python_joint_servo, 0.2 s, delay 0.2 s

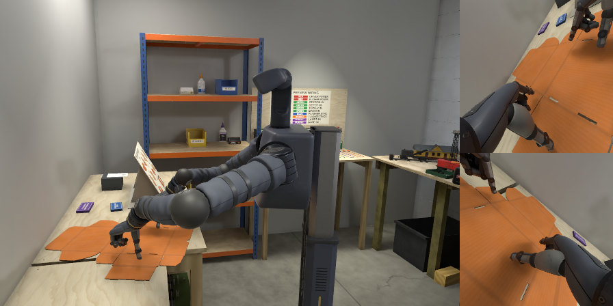R joints 45 34 -62 111 24 -76 53, 541 -92 38, 7 1 -100, 98 20 7, 33, tips 66 37 117, 17 116 119, 5 54 104, -13 60 109, -34 66 102. L joints 78 50 -99 103 49 -40 44, 571 163 38, 6 -3 -100, -88 47 -7, 72, tips 15 12 123, 15 -106 124, 6 -43 74, -10 -40 67, -21 -39 60. Torso joints 717. Base. Camera 145 1227 607, 7 -98 -20, -100 -7 1
right.servo_j([0.791, 0.599, -1.075, 1.931, 0.415, -1.319, 0.922])
right.gripper.move(0.033)
right.move_thumb(0.066, 0.037, 0.117)
right.move_index(0.017, 0.116, 0.119)
right.move_middle(0.005, 0.054, 0.104)
right.move_ring(-0.013, 0.060, 0.109)
right.move_little(-0.034, 0.066, 0.102)
left.servo_j([1.353, 0.874, -1.729, 1.804, 0.858, -0.696, 0.767])
left.gripper.move(0.072)
left.move_thumb(0.015, 0.012, 0.123)
left.move_index(0.015, -0.106, 0.124)
left.move_middle(0.006, -0.043, 0.074)
left.move_ring(-0.010, -0.040, 0.067)
left.move_little(-0.021, -0.039, 0.060)
torso.move(0.717)
base.move(0.000, 0.000, 0.000)

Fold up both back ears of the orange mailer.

right.gripper.move(0.072)
right.move_thumb(0.016, -0.012, 0.123)
right.move_index(0.015, 0.106, 0.124)
right.move_middle(0.007, 0.043, 0.074)
right.move_ring(-0.010, 0.040, 0.066)
right.move_little(-0.020, 0.040, 0.060)
left.move_thumb(0.016, 0.012, 0.123)
left.move_middle(0.006, -0.044, 0.074)
left.move_ring(-0.010, -0.040, 0.066)
left.move_little(-0.021, -0.038, 0.061)
